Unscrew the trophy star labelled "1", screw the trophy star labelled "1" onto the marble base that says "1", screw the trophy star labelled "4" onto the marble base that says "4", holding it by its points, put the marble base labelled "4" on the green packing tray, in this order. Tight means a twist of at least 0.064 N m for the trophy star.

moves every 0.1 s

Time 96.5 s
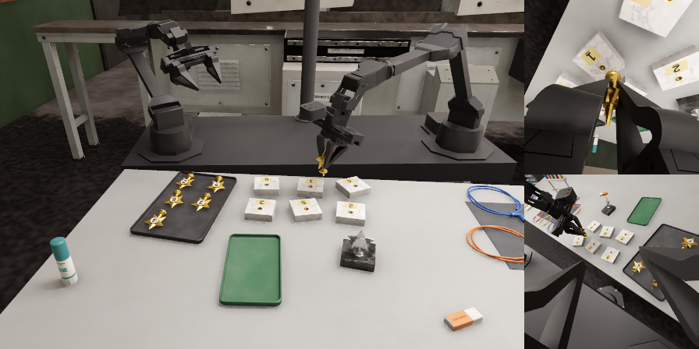C529 R466570487553559439423504437066 L535611459467594489544505410008

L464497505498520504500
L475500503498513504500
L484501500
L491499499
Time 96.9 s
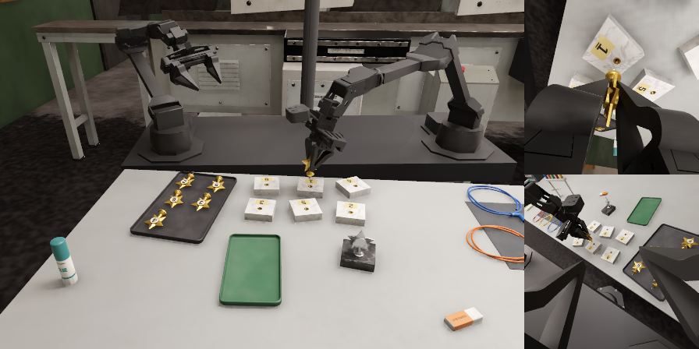C529 R466570487553559439423504437066 L528614460464593493530505405008

hold
hold
hold
L496492499
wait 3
L498495498499500502500
L500499497500500501500
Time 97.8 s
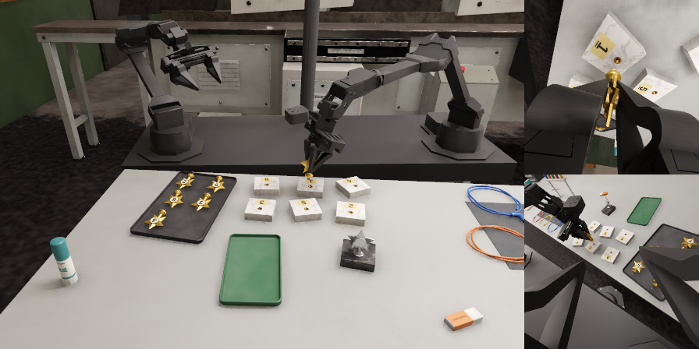C529 R466570487553559439423504437066 L528614460463593493530505405008

L503503496
L505506495501499500500
L505507496
L503507497501499500500
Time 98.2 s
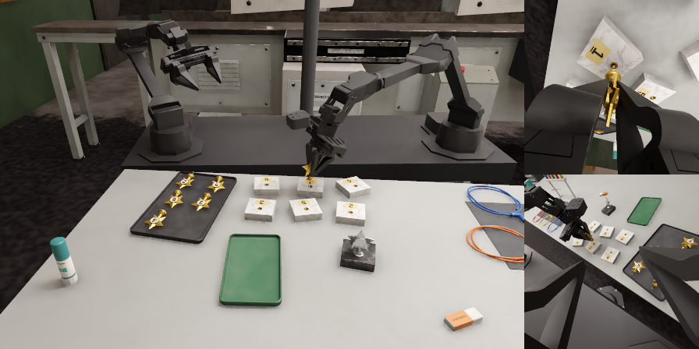C529 R466570487553559439423504437066 L529617459464593494531506405008

L502506498
L502506498500500499500
L502505498
L502505499500500499500
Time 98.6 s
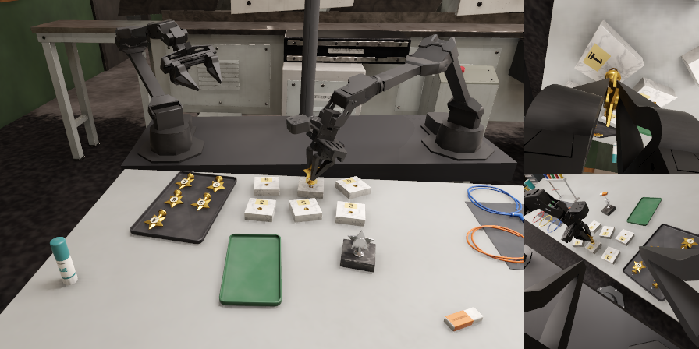C529 R466570487553559439423504437066 L529619459465593494531506405008

hold
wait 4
L505508499501500498500
L506510499501501496500
L505508499501506497500
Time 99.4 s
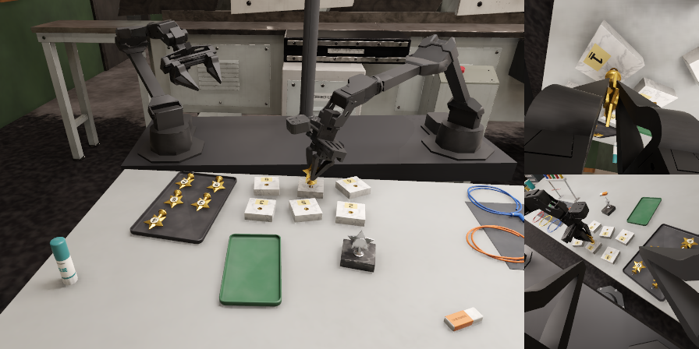C529 R466570487553559439423504437066 L529619459465593495530506405008

L503506499501511498500
L502505499501517499500
L502505499501521500500
L502505499501523500500
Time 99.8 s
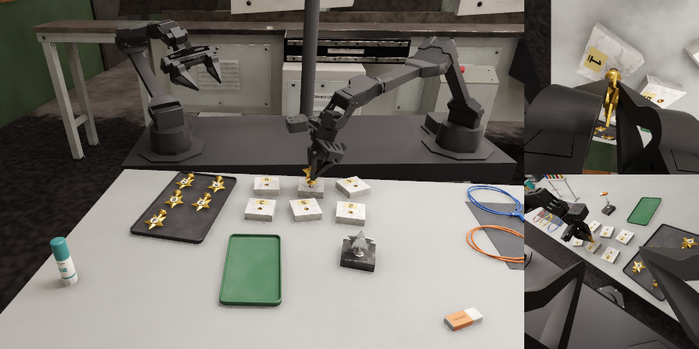C529 R466570487553559439423504437066 L529619460465593500514505401008

L502505499501523501500
L502505499500523501500
L502505499500523501500
L502505500500523500500
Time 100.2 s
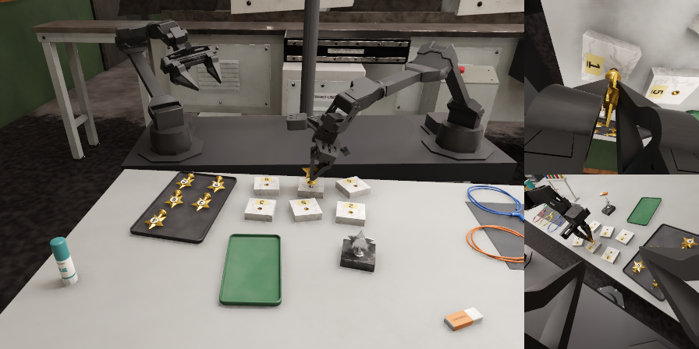C529 R466570487553559439423504437066 L529619460464593509487504401008

L502505500500524500500
L502504499500524500500
L502504499500524500500
L502504499500522500500
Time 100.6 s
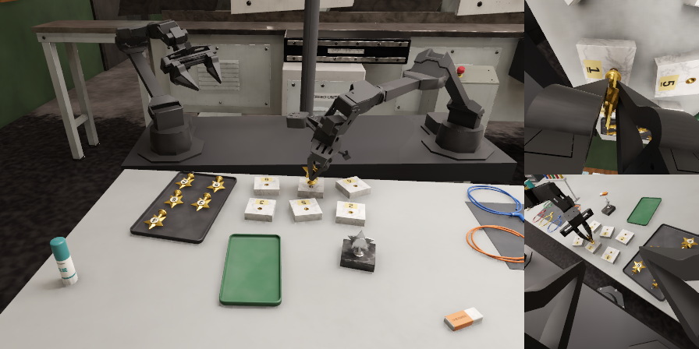C529 R466570487553559439423504437066 L529619460466592517462503408008

L502503499500520500500
L500499498499513501500
L499494498499507502540
L498493497499503502540
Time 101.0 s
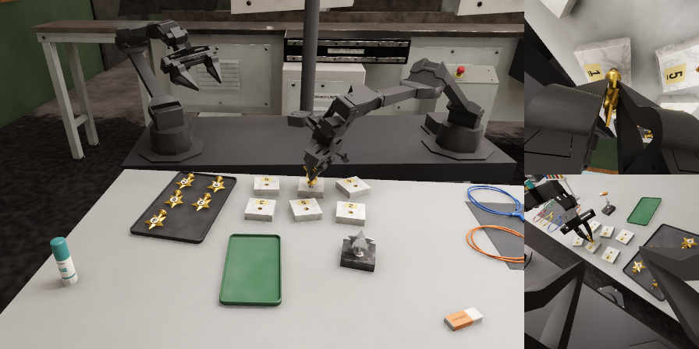C529 R466570487553559439423504437066 L529619460469592522446502416023

L498490497499501502540
L498488497499500502518
L498490498499500502500
hold
hold
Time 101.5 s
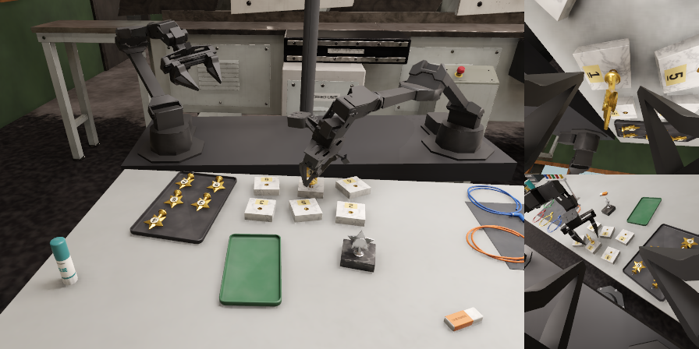C529 R466570487553559439423504437066 L529619460469592523446502416066

R503495498497495505500 L499475498497499504500
R506493496494490510500 L500460497496498506500
R511490492490483518500 L504447495494496507500
R515489488487477524500 L508432492493492508500
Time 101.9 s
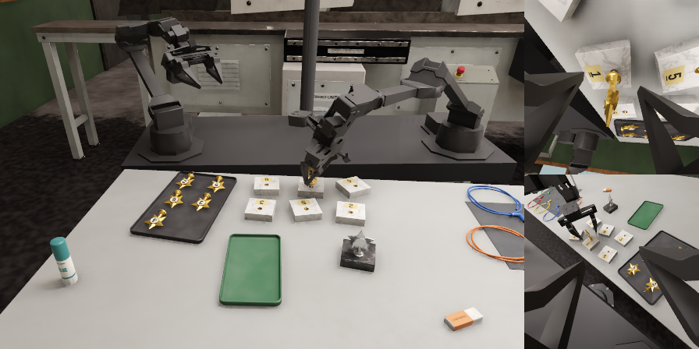C529 R467569486552562441431490428066 L530617460468592521447502415066

R517489486485471528500 L517428489493487507500
R519489485484468530500 L525431487495482505500
R520489485484467529500 L533436487496477503500
R522489485484467529500 L539440488497475502500
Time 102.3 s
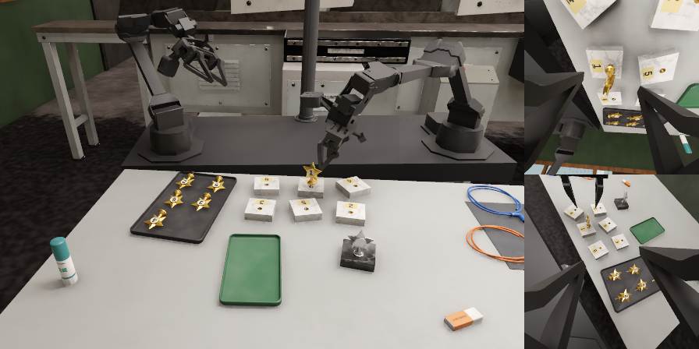C529 R473567481550569448468459415066 L538604456465593513465500406066

R523491484484465528500 L544443491497473501500
R523493484484464528500 L548445493497473502500
R524494484484463527500 L553449497497472502500
R525495485485463526500 L556452501497472502500
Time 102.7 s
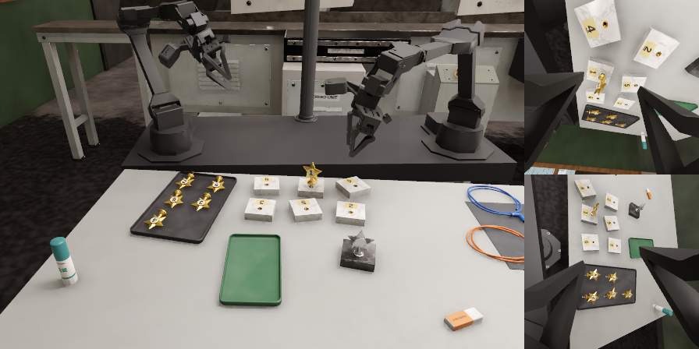C529 R479566477546577455519442421066 L552595454465594504495502400066

R526496485485463525500 L559456505498471502500
R526498485486462524500 L560460509498470503500
R526499484486461524500 L563466513497469503500
R525500485487460523500 L565471516497469503500
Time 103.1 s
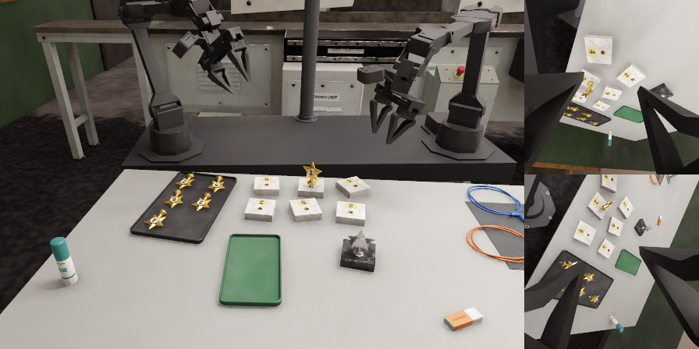C529 R487567472541583461565444448066 L570589457467594494528503404066

R525502485487460522500 L567477520497469503500
R525503485488459521500 L568482523497469504500
R526504485488459521500 L568489527496469505500
R526505485489458520500 L568495529496470505500
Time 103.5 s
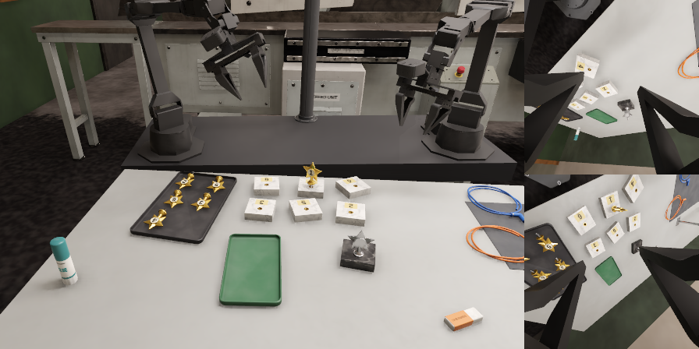C529 R494569467536588468591460492066 L591588464470594483559504419066

R526507486489458519500 L566502531496471505500
R525508487490457519500 L562506531497472505500
R525510488491457518500 L551507527497477504500
R526511489491456518500 L539506521497483504500
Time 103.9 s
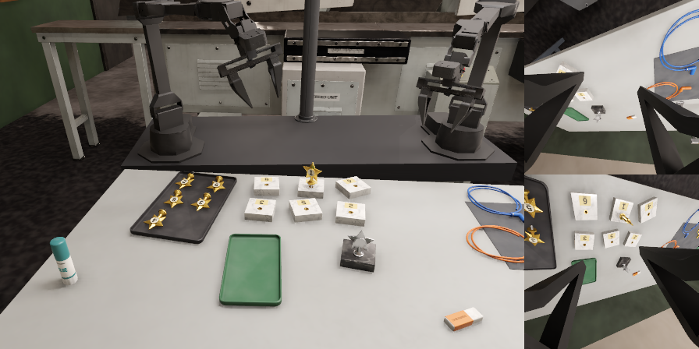C529 R501573463530592475590482540066 L609592473474593474579505439066

R526513490492456517500 L524502513497490503500
R527515491493456516500
R526516492494456515500 L506496503497497502500
R526517492495455514500
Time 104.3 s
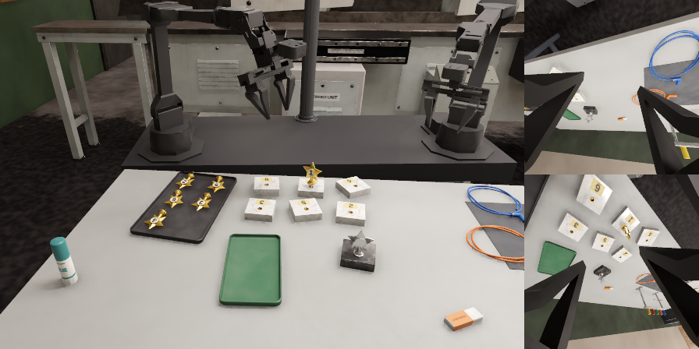C529 R508579460522596482561501579066 L613593475475593472583506445066

R525517493495454514500
R525517494496454513500
R525518495497454512500 L500493500
R525519496498454512500
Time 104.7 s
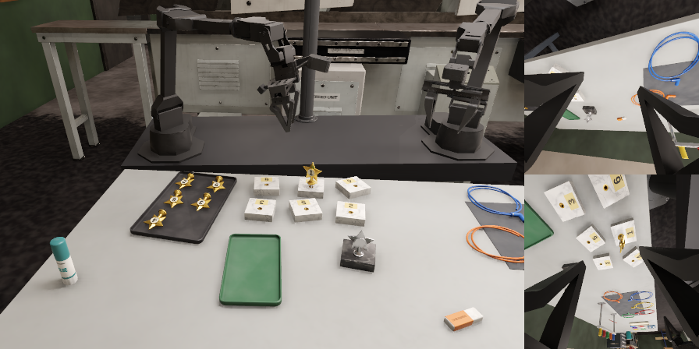C529 R515586459516598488519509598066 L613593475475593472583506445066

R524520498498454511500
R523522499499454511500
R522523500500454510500
R521525499501454510500
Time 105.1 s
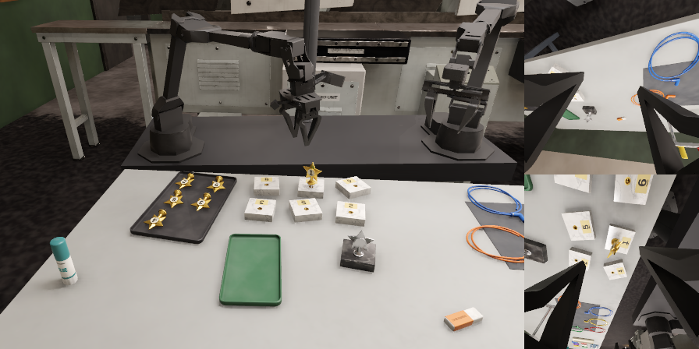C529 R521594458507600494467508594066 L614593475475593472583506445066

R520525500502454509500
R518524501503456508500
R516519501503463506500
R512514501502472505500
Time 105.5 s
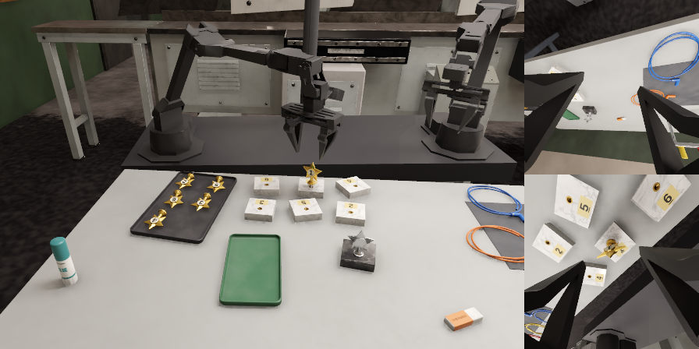C529 R527604458498600500423499564066 L614594475475593472583506445066

R508506501501483502500
R505500500500491501500
hold
R503494500
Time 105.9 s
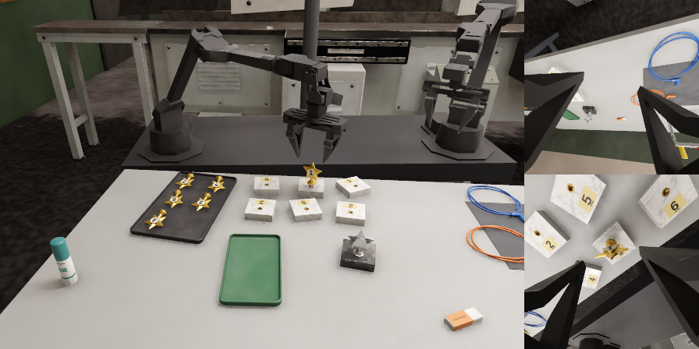C529 R528607458495600501417496555066 L614594475475593472583506445066

hold
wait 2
R503499500498499499500
R504504501
R504511501497500500500
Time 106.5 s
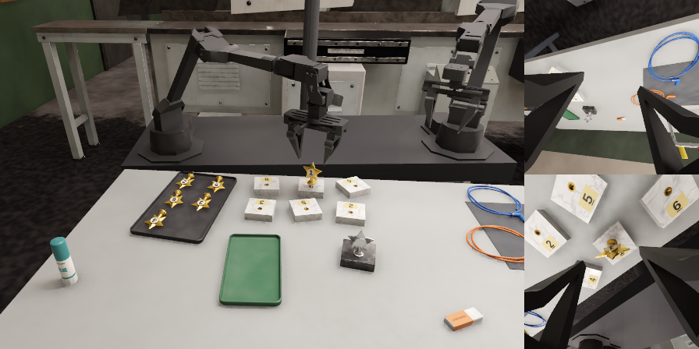C529 R528608458495600500416496555066 L614594475475593472583506445066

R504515502497500501500
R503516502
R503515501
R502513500
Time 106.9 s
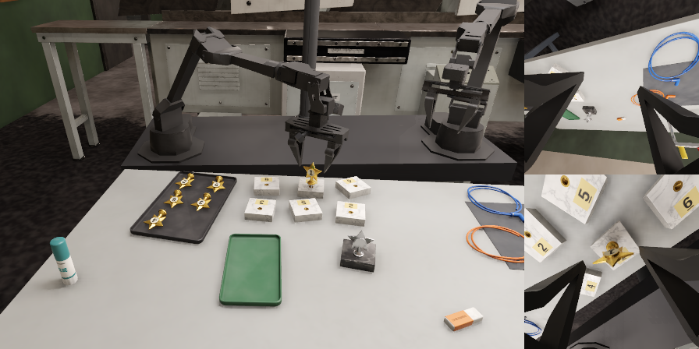C529 R529613458494600498417496555066 L614594475475593472583506445066

R502509500
hold
R501501500
hold
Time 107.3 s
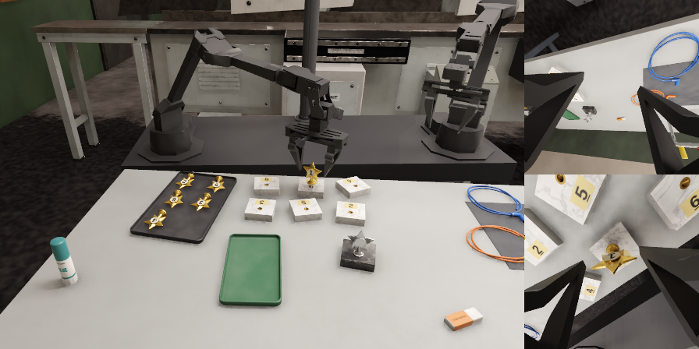C529 R529616458494600498417496555066 L614594475475593472583506445066

hold
hold
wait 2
R502496500499500499460
R502496500499500499460
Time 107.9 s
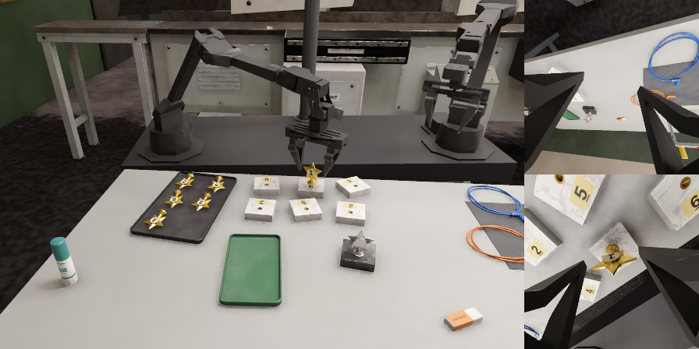C529 R529616458494600498417496555064 L614594475475593472583506445066

R502496500499500499460
R502496500499499499490
R502499501500499499490
R501504502501500500490
R501506503501511500500
R501506503499532500500
